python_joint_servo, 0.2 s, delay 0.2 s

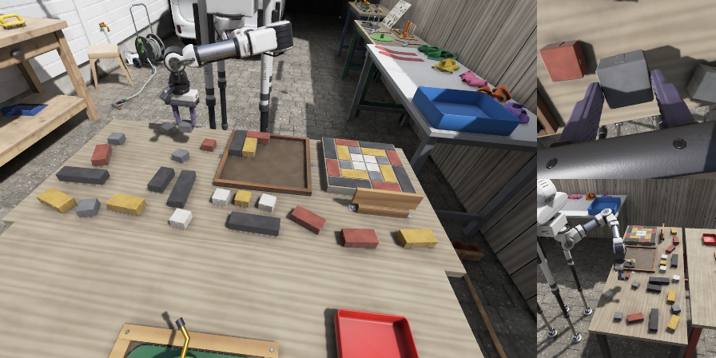R joints -47 105 94 118 78 79 -70, 655 -94 905, -1 -1 -100, -1 -100 1, 49. Torso joints 614. Base. Camera 1476 270 1405, -74 -3 -68, -9 99 6
arm.servo_j([-0.818, 1.836, 1.637, 2.067, 1.353, 1.385, -1.213])
arm.gripper.move(0.049)
torso.move(0.614)
base.move(0.000, 0.000, 0.000)

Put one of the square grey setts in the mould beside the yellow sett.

arm.servo_j([-1.087, 1.834, 1.624, 2.115, 1.358, 1.390, -1.004])
arm.gripper.move(0.039)
